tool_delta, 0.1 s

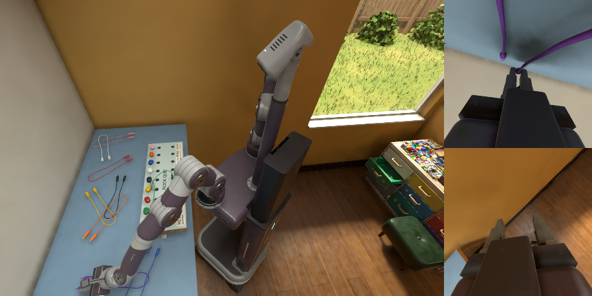R 316 782 1179, 12 84 54, 90 13 -41, 60. L -486 1004 218, -83 55 -8, 17 11 -98, 12. Base. Camera 1043, 3 70 71, 100 -5 0

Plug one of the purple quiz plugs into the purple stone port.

R500500501500500500500 L493493485494493463488 B500500500
